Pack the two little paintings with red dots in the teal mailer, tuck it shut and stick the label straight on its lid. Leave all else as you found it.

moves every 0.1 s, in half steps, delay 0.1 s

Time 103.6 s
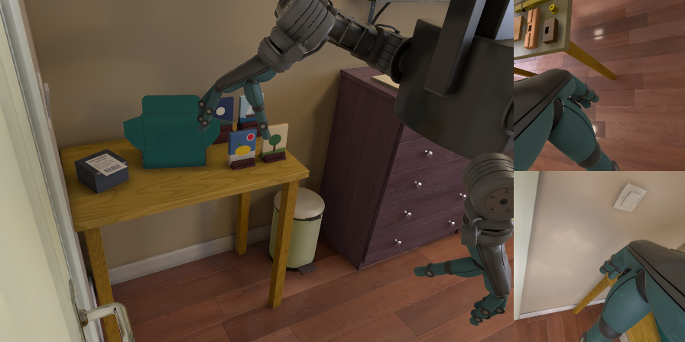C531 R491577414499600491402501520096t515488623i521606624m504606625r487607622e526540505 L582623365462587532422451539096t515512623i521394624m504394625r487393622e664536353

L443486561554470545500e546558490
L434472556556466549500e547564491
L425456548560462551500e546570493
L423440534564458552500e539578496
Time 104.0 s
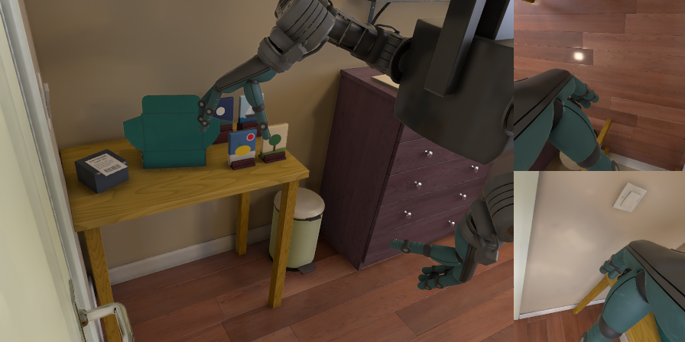C531 R491577414499600491402501520096t515488623i521606624m504606625r487607622e526540505 L569619379430552548439421497096t515512623i521394624m504394625r487393622e673548351

L423430517567452551500e533586498
L423424498567446547500e529594501
L427426479570442543500e522598503
L435434460571440537500e513600506
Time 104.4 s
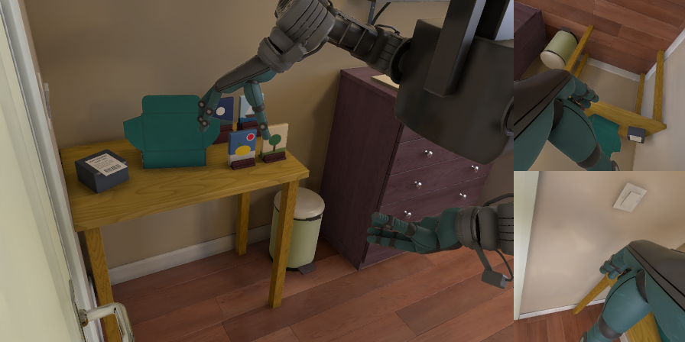C531 R491577414499600491402501520096t515488623i521606624m504606625r487607622e526540504 L552603383405500531481421442096t515512623i521394624m504394625r487393622e681565351

L444450444573440529500e503602509
L452472440574440520500e491604513
L458498442575442511500e483606517
L463526455576448499500e474602521
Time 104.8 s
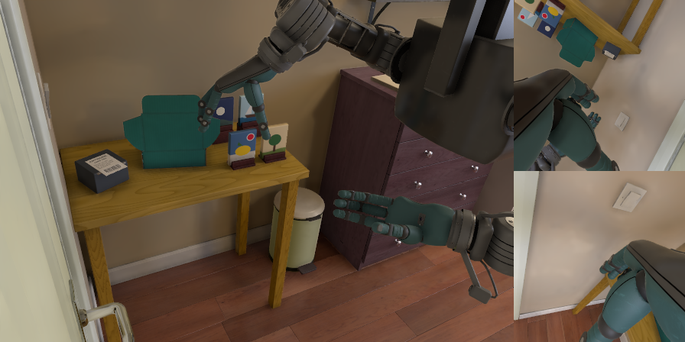C531 R491577414499600491402501520096t515488623i521606624m504606625r487607622e526540504 L539591370405476479529464411096t515512623i521394624m504394625r487393622e681586353

L466550476577456488500e462596523
L466564500575466479500e454588524
L467564526572480474500e451574522
L470556547564494471500e449556518
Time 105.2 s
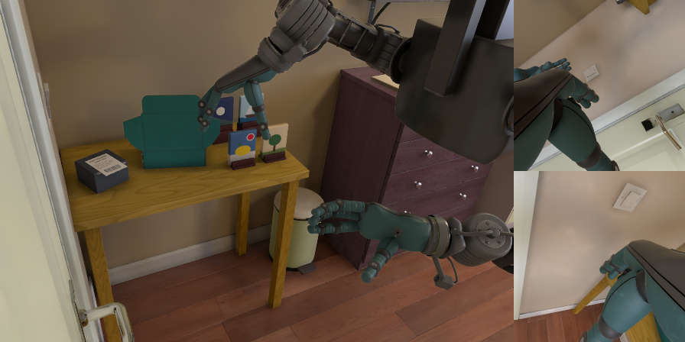C531 R491577414499600491402501520096t515488623i521606624m504606625r487607622e526540504 L532601363418506442558510419096t515512623i521394624m504394625r487393622e674606357

L473550567559504471500e448544515
L479542580555510470500e450534512
L486534583551514469500e454520507
L496524575546514469500e462504498
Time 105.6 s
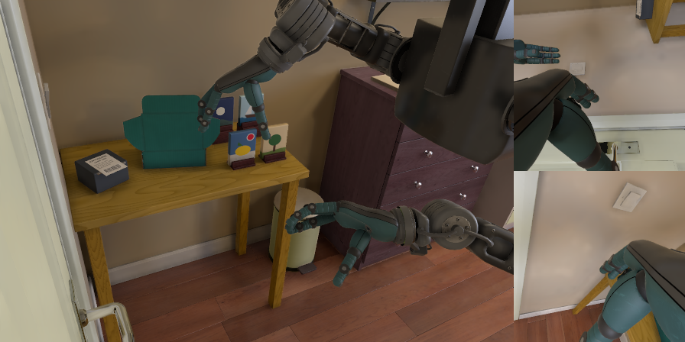C531 R490577414499600491402501520096t515488623i521606624m504606625r487607622e526540504 L526614376425548455563531429096t515512623i521394624m504394625r487393622e663617361

L507514563543514469500e471492489
L514508556542514471500e478486487
L520502553539512471500e482484487
L521498551535512471500e481484489
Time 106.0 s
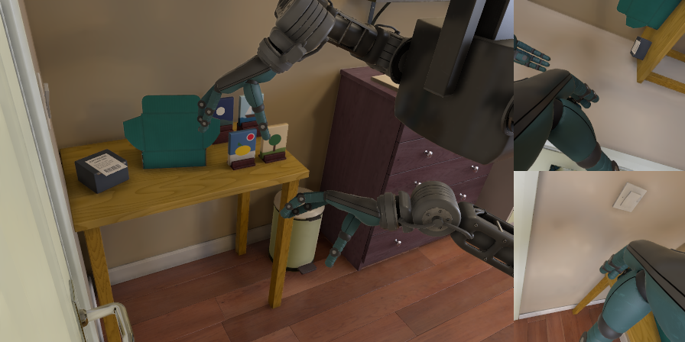C531 R490577414499600491402501520096t515488623i521606624m504606625r487607622e526540504 L528619392436575483564540434096t515512623i521394624m504394625r487393622e656617360

L523496548531514473500e482486490
L524494543529514476500e486488493
L523492538525512478500e489488492
L520490534521510480500e487488494
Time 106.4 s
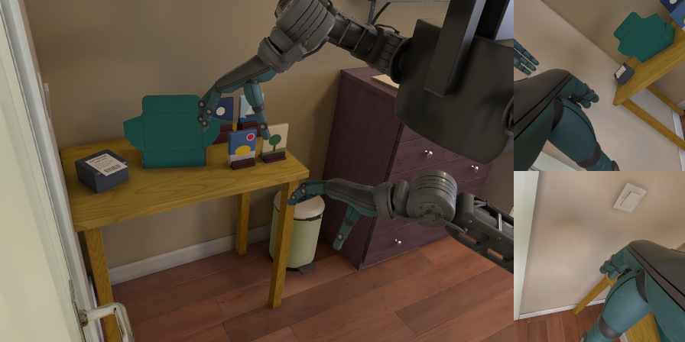C531 R490577414499600491402501520096t515488623i521606624m504606625r487607622e526540505 L533618404452587508566542437096t515512623i521394624m504394625r487393622e652614358

L518490530517508483500e489492495
L517490524515508486500e491492496
L515492520511508488500e493494495
L511494512508506491500
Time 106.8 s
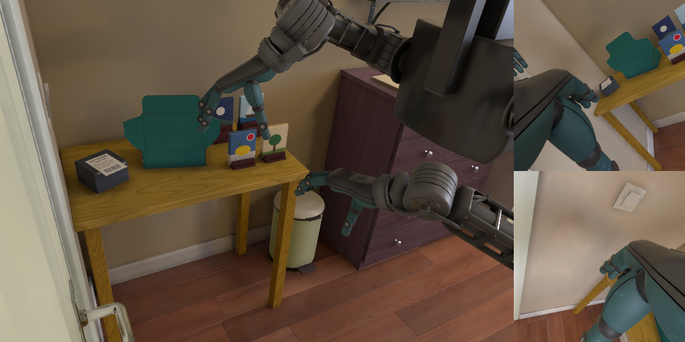C531 R490577414499600491402501520096t515488623i521606624m504606625r487607622e525540505 L538617411465591523567541438096t515512623i521394624m504394625r487393622e650611356

L507496507506502495500
hold
L501500503
hold
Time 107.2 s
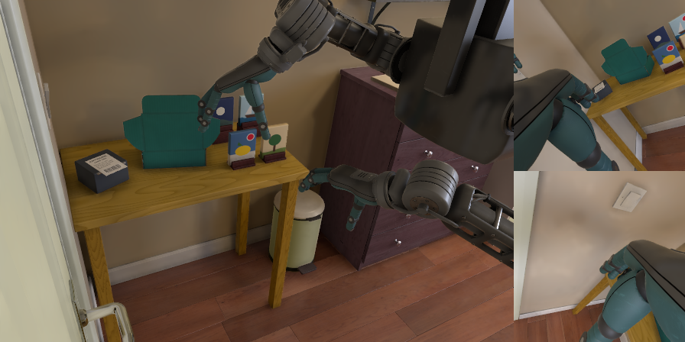C531 R490577414499600491402501520096t515488623i521606624m504606625r487607622e525540505 L540616413470591527567541438096t515512623i521394624m504394625r487393622e650611356

hold
hold
R501502498
R503506495496500495500
R510516490491500489500
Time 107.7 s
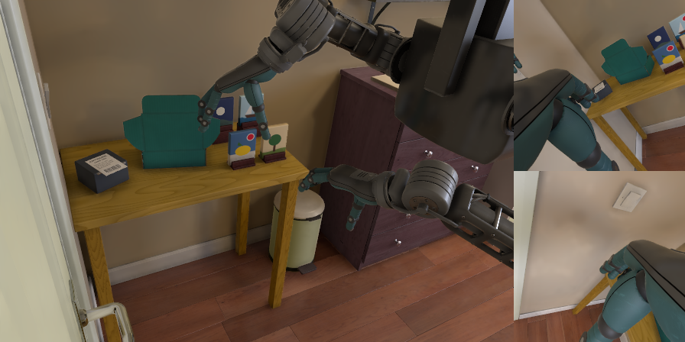C531 R491577414499600491402501520096t515488623i521606624m504606625r487607622e526540504 L540616413470591527567541439096t515512623i521394624m504394625r487393622e649611356

R518526481482500480500
R528534473475502473500
R536538469467504463500e480532518
R545538463461506454500e478540524
